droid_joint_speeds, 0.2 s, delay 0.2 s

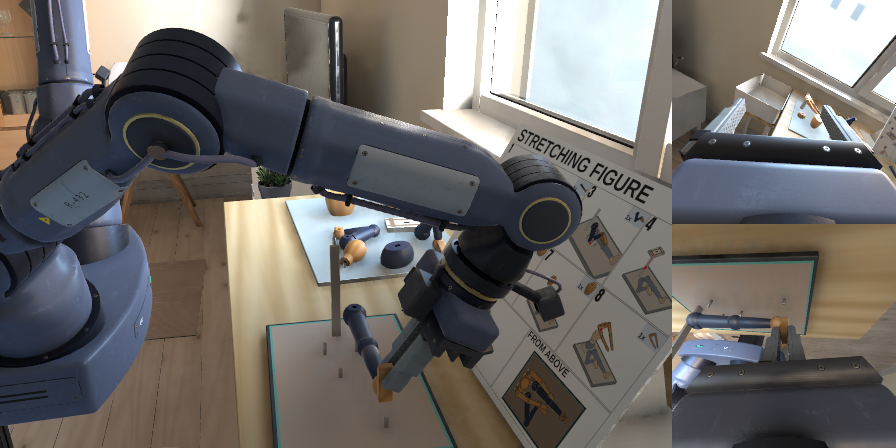R joints 28 49 15 55 154 -104 -9, 470 -401 90, -49 18 -85, -7 -98 -17, 10. L joints 94 0 -12 145 86 91 34, 230 433 204, 98 19 -9, 21 -92 32, 110. Torso joints 415. Base. Camera 317 -891 462, 18 91 -38, 98 -20 -2

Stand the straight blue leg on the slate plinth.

[-0.01, 0.00, 0.00, 0.00, 0.00, 0.00, 0.01, 1.00, 0.00, 0.00, 0.00, 0.00, 0.00, 0.00, 0.00, 0.00, 0.000, 0.000, 0.000, 0.00]
